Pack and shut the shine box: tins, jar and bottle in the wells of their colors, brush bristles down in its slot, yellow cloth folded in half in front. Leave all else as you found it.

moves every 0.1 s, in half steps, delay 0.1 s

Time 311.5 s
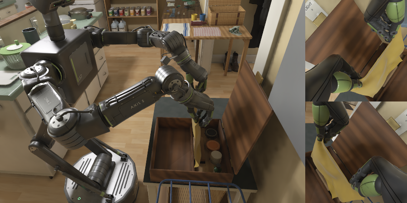C537 R532623382501600500595499532000t513544624i521549625m504554625r487547622l472549609e442594349 L535623420501600500413501549000t514459626i521449626m505449627r487453621l473451609e488591503

R424540509e441516463 L424538509
R426544509e444510468 L428544508
R431548509 L432548507e501526519
R434550509 L434552509
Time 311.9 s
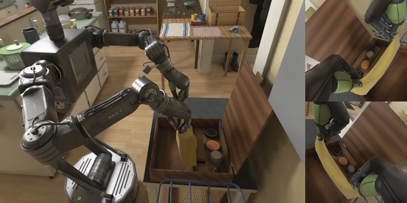C537 R515633383501600500595499532000t513544624i521549625m504554625r487547622l472549609e428597340 L519632421501600499413501549000t514459626i521449626m505449627r487453621l473451609e489598509

R434548509 L434546509
R434554509 L434554509
R442548508 L442548508
R454538507 L453538506
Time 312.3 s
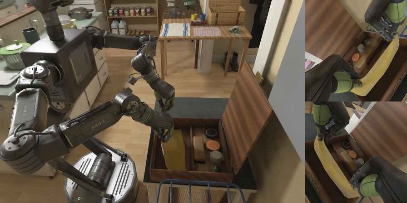C537 R501645385501600500595499532000t513544624i521549625m504554625r487547622l472549609e416600335 L504644423501600499413501549000t514459626i521449626m505449627r487453621l473451609e488604512

R472522505 L472522505
R488508503
hold
L498498501
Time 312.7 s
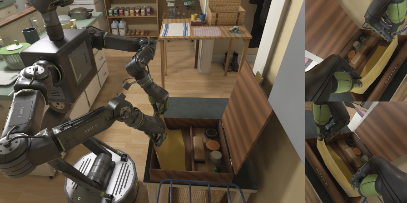C537 R496649385501600501595499532000t513544624i521549625m504554625r487547622l472549609e411601334 L500648423500600499413501549000t514459626i521449626m505449627r487453621l473451609e488608513

R499496503
hold
L498498504
R499496506 L499498506
L499498506
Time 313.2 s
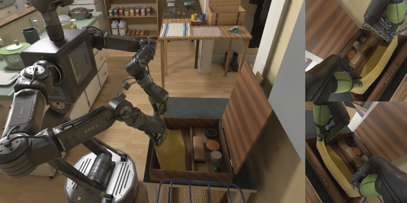C537 R496649385500600501595499532000t513544624i521549625m504554625r487547622l472549609e411601334 L499648423500600499413501549000t514459626i521449626m505449627r487453621l473451609e488608512

R499496503
hold
hold
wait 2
R507524507499500506500 L506522505502500506500
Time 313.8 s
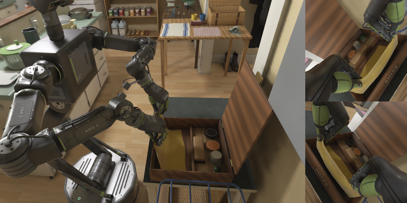C537 R496649386500600501595499532000t513544624i521549625m504554625r487547622l472549609e411601334 L500648423500600499413501549000t514459626i521449626m505449627r487453621l473451609e488608513

R518550512501500512500 L515546511502502511500
R535562515501498519500 L532562515501504516500e496524515
R551560514502496521500 L545562513500504522500
R557556509502496521500 L551558511501504523500
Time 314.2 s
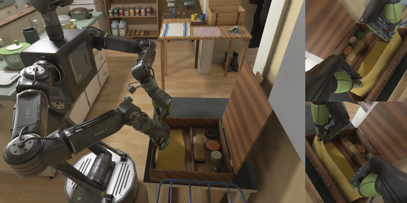C537 R500658387492600501594507532000t513544624i521549625m504554625r487547622l472549609e418605336 L503657425493600501414493550000t514459626i521449626m505449627r487453621l473451609e487612515

R557552505502496521500 L551552507501504523500
R552546501502498521500 L544548501502502521500
R548544499501500519500 L540546499501500519500
R540540499500500514500 L535540498500500514500
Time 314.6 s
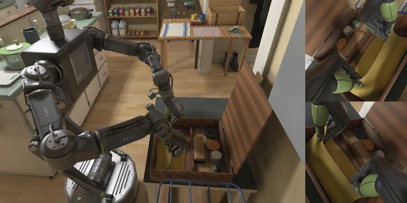C537 R512670388475597503591522535000t513544624i521549625m504554625r487547622l472549609e434610345 L514669426475597503418477552000t514459626i521449626m505448627r487453621l473451609e486616513

R533532499501500512500 L527532501501500512500
R519518499500500507500t504507497i499497499m500499499r500505500l499505501 L516518501500500507500t502486495i499507497m499502497r500495501l499495501
Rt503492500i500509501m500508500r500511500l499512501 Lt501503498i500493500m499490499r499486501l498489501
Rt502482501i501517501m500512500r500522502l500518500 Lt501514499i500485501m500485500r500482501l499483500
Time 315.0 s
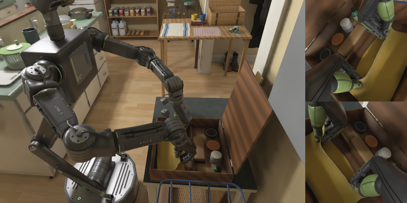C537 R519677388466594503588531536000t513544623i521549625m504555626r487548622l472550610e443614353 L520676425466594504420469552000t514458626i521449626m504448627r487452621l472450609e484619507

Rt503481501i500519500m500513500r500516500 Lt502517499i500483499m501487499r501488500l500482500
Ri500515499m500508500r501508499l501506499 Lt501515499i500487499m500491499r501491499l501489499
Rt500495500i500506499m500503500r500503499l501505499 Lt500506500i500495499m500496499l501495499
Rt500499500 Lr500497500
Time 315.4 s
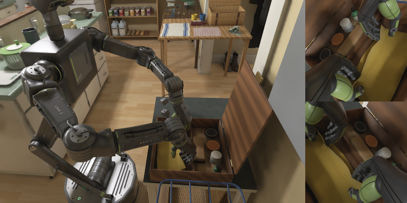C537 R519677388466594503588530536027t515526624i521568626m504568625r487567622l472567610e443614353 L520676425466594504420469552026t515474624i521433625m504433625r488434622l472430610e484619507

Rt500496500i500503499m500504500r500505500l500507500 Lt500504500i500496500m500495500r500494500l501495500
R493494500t500492500i500508500m500509500r500509500l500510500 L493494505t500508500i500492500m500491500r500491500l501491500
R489488498 L490488507r500492500l500492500
R487480499i500505500 L490482510m500496500
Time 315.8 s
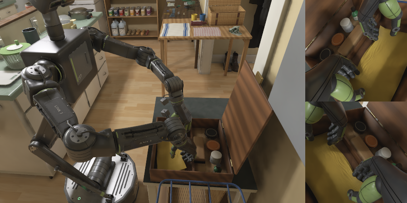C537 R519677387466594503588530536036t515521624i521572625m504573625r487573622l472575609e443614353 L519676425466594504420469552036t515479624i521427625m504427625r488427621l473425609e484619507

R488474501 L490474507
R493466500 L493464505i500499500
R496456501e501478494 L495456503e507476503
R496454501e502476496 L498454504e508474502
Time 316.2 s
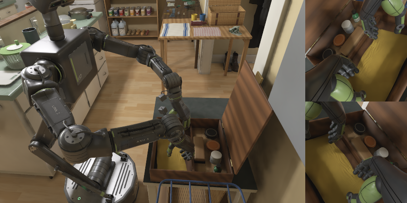C537 R517672387467594503588530535046t515517624i521577625m504578625r487578622l473580609e441612351 L518671426466594503420469552045t515483624i521423625m504423625r488422621l472420609e485617510

R497458502 L497458502e506478498
R497474502 L497476502
hold
hold
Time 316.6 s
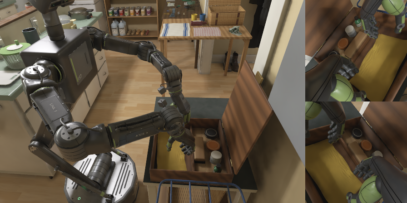C537 R516664387467594503588530535046t515517624i521577625m504578625r487578622l473580609e441607349 L518663427466594504420469552045t515483624i521423625m504423625r488422621l472420609e487613510

R499498503
hold
hold
R509472503500502493500t500505500i500495500m500495500r500495500l500495500 L499482513
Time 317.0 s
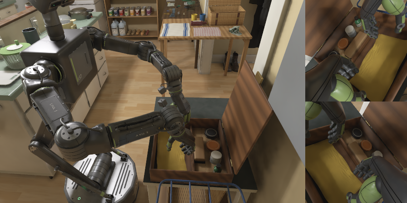C537 R516664387466594503588530536046t515517624i521577625m504578625r487578622l473580609e441607350 L518664427466594504420469552045t515483624i521423625m504423625r488422621l472420609e487613510

R523444506500506486500 L502466528t500506500i500494500m500494500r500494500l500494500
R537422508500510478500t500505500i500495500m500495500r500495500l500495500 L506460554t500507500i500493500m500493500r500493500l501495500
R548412511499512474500t500501500i500499500m500499500r500497500l500497500 L510464578r500494500
R555406513499514470500t500506499i500497499m500498499 L512468589l500497500
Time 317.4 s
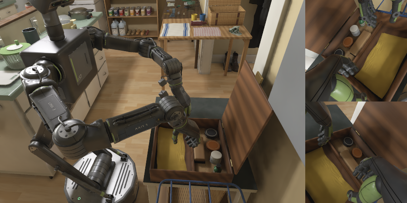C537 R523652387478597505593519531035t515522624i521572625m504572625r487572622l472574609e441604349 L519657434466594504420469552056t515489625i521417625m504417625r488417622l473416609e487611516

R558406514500514468500t500502500i500498500m500499500 L512470591
R557408512500514468500t501508499i500495500m500497500e515470511 L510476590e492488573
R557408509499514467500t500501500i499500500m500499500e516468513 L509482584e490486567
R556408510499514467500t500498500i500501500 L509490566e489494551
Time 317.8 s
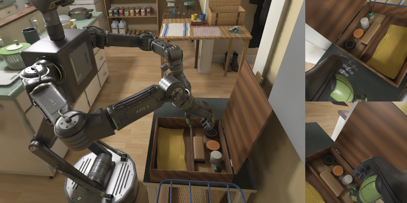C537 R538632390502600505598497520027t515527624i521568625m504570625r487571622l472573609e444598351 L522652454466594503420470552059t515490624i521416625m504416625r488415622l472413609e487609533

R557410512499514467500 L504496545
R557410512499514467500 L501498523
R558412511500514468500
R558412511502514467500
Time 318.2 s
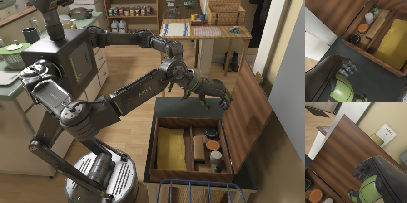C537 R552613392527596503596473510031t515524624i521570625m504570625r487571622l472573609e448593355 L523651462466594503420469552059t515490624i521416625m504416625r488415622l472413609e485608541

R557414512501514466500
R557416512499514467500
R558418511499514470500e530478545
R564428512500514468500e536476553
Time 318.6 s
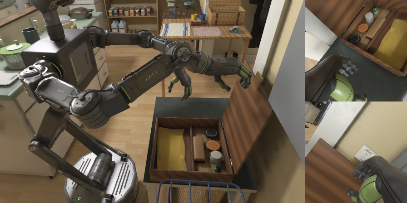C537 R566594394550587499587450501031t515524624i521570625m504570625r487571622l472573609e454589362 L523651462466594504420469552059t515490624i521416625m504416625r488415622l472413609e485608541

R566442511500514468500
R553470507499510477500
R535496505500506486500
R516504501500504493500
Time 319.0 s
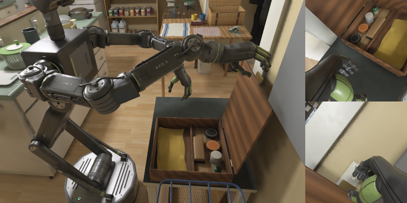C537 R580584396565576494576435494031t515524624i521570625m504570625r487571622l472573609e461585373 L523651462466594504420469552059t515490624i521416625m504416625r488415622l472413609e485608541

R502502499
hold
hold
hold
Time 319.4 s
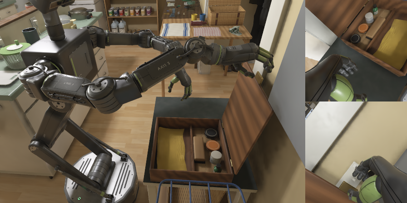C537 R582585396566574493574433493031t515524624i521570625m504570625r487571622l472573609e462586375 L523651462466594504420469552059t515490624i521416625m504416625r488415622l472413609e485608541

hold
hold
R494498499
R494498499 L497498499
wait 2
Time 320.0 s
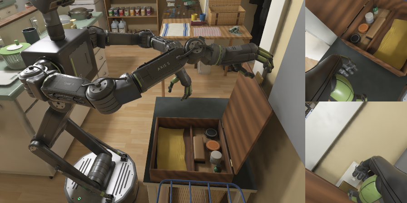C537 R581585395566575493574433493031t515524624i521570625m504570625r487571622l472573609e462586374 L523651462466594504420469552059t515490624i521416625m504416625r488415622l472413609e485608541

hold
R494522502
R487544502
R467540501500496500500
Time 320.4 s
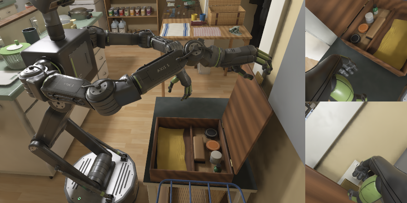C537 R581588396566575493574433493031t515524624i521570625m504570625r487571622l472573609e462587374 L523651462466594504420469552059t515490624i521416625m504416625r488415622l472413609e485608541

R442520503501492502500
R414508505502490506500e455510434 L497498499
R394496507500486507500e442500426
R385496509500484507500e436502428
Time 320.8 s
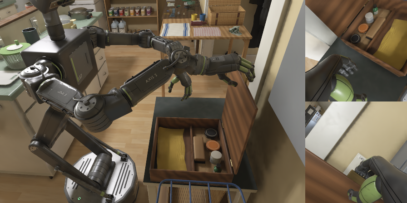C537 R567593397565576498576435497032t515524624i521571625m504571625r487571622l472573609e455593362 L523652462466594504420469552059t515490624i521416625m504416625r488415622l472413609e485608541

R389506511500484510500e435502438
R391518511500484510500e438504445
R396528511498484508500e436508452
R399538508498484508500e432512454
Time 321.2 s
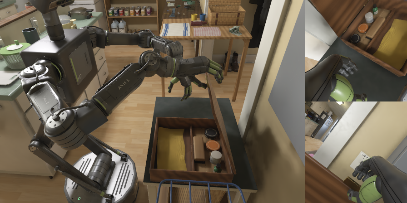C537 R543596399561579505579439506033t515523624i521571625m504571625r487571622l472573609e441594348 L523652462466594504420469552059t515490624i521416625m504416625r488415622l472413609e485608541

R400548510500484510500e430512458
R406556511498486508500t500501500
R412562509499486506500t500501501
R416570509499484506500
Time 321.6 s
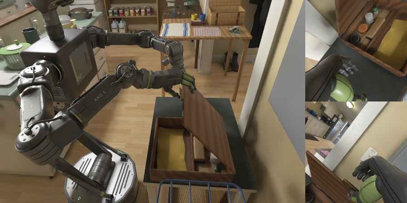C537 R522607401555583510581444516033t515522624i521571625m504571625r487571622l472573609e425597339 L523651462466594504420469552059t515490624i521416625m504416625r488415622l472413609e485608541

R422576507499484503500
R430582507500484500500t499503500
R434588506500484500500
R445592504499486503500
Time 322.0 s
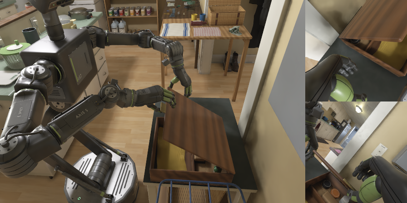C537 R506625402553583516579445525033t515523625i521571625m504571625r487571622l472573609e410602333 L523652462466594504420469552059t515490624i521416625m504416625r488415622l472413609e485608541

R455596504499486503500t499502499
R465602505500486500500
R471602503500486500500t499502499
R478588503500486500500e491524504
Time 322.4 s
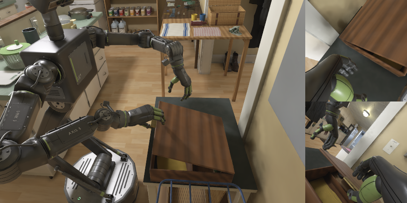C537 R496647403550584522577445533033t515523625i521571625m504571625r487571622l472573609e400607332 L523652462466594504420469552059t515490624i521416625m504416625r488415622l472413609e485608541

R484568501500490500500e496522505
R491552501498494501500
R496538501498496501500
R498522501499496498500
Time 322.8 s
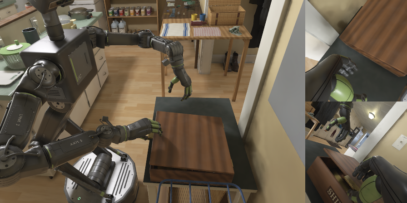C537 R493662403548584525574445539033t515523624i521571625m504571625r487571622l472573609e398612333 L523652462466594504420469552059t515490624i521416625m504416625r488415622l472413609e485608541

R498514501
R498510501500498500500t499503499
R498510501
R498510501500498500500
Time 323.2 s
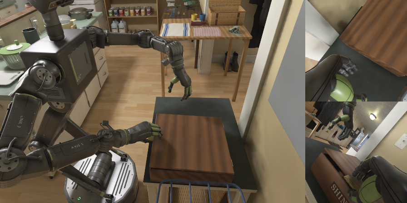C537 R493665403548584527573445540032t515523624i521571625m504571625r487571622l472573609e397615334 L523651462466594504420469552059t515490624i521416625m504416625r488415622l472413609e485608541

R496510501t498502500
R485510503t498502500
R472506505497498499500t498499500i500502500m500502500r500502500l500502500
R457492505
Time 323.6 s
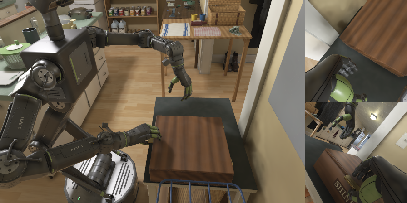C537 R491668404548584527573445541032t514524624i521571625m504571625r487571622l472573609e396617335 L523652462466594504420469552059t515490624i521416625m504416625r488415622l472413609e485608541

R450476505t501493500i500506500m500506500r500506500l500506500
R456450506t501490500i500508500m500508500r500508500l500507500
R467428505t501494500i500505500m500505500r500505500l500505500
R476430504t501491500i500508500m500508500r500508500l501506500
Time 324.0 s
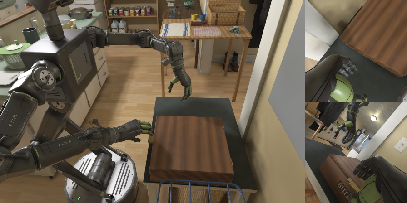C537 R482660404548584527573445541046t514516624i521578625m504578625r487578622l472580609e389611333 L523651462466594504420469552059t515490624i521416625m504416625r488415622l472413609e485608541

R482446505
R488468503
Rl500503500
Rl499502500
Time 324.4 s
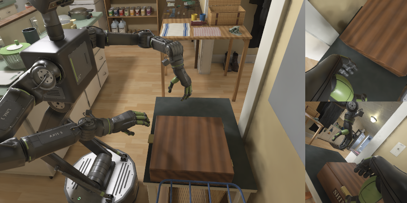C537 R479651405548584526573445541059t515510624i521584625m504584625r487585622l473585609e386602331 L523652462466594504420469552059t515490624i521416625m504416625r488415622l472413609e485608541

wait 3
R499498503
R501498504
hold
hold
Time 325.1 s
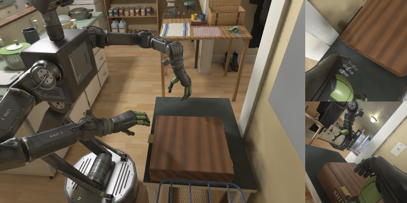C537 R479651405548584527573445541060t515509624i521584625m504584625r487585622l472587609e386602332 L523652462466594504420469552059t515490624i521416625m504416625r488415622l472413609e485608541

hold
hold
hold
hold
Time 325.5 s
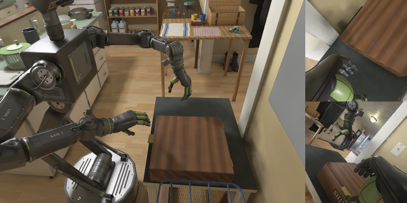C537 R479651405548584527573445541060t515509624i521584625m504584625r487585622l472587609e386602331 L523652462466594504420469552059t515490624i521416625m504416625r488415622l472413609e485608541

hold
hold
hold
hold
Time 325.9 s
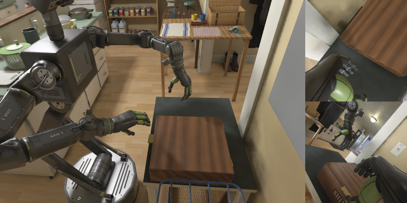C537 R479651405548584527573445541060t515509624i521584625m504584625r487585622l472587609e386602331 L523652462466594504420469552059t515490624i521416625m504416625r488415622l472413609e485608541

done
